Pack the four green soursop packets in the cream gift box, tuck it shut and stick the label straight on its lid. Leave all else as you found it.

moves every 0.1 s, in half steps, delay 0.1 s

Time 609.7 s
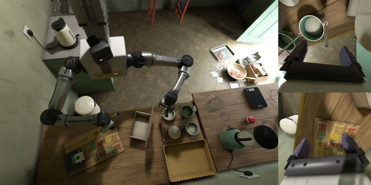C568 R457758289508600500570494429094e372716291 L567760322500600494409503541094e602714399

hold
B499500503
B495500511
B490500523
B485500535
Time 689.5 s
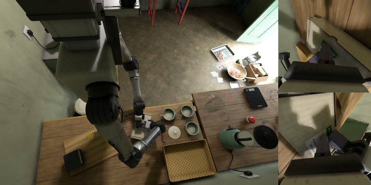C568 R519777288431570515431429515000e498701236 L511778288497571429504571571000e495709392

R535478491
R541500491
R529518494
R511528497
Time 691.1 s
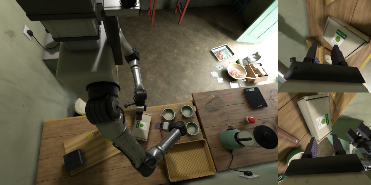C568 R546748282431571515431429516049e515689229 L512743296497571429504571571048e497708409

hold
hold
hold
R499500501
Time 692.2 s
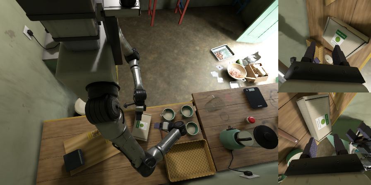C568 R546749282431571516431429515050e515688229 L511743297497571429504571571051e497708409

done
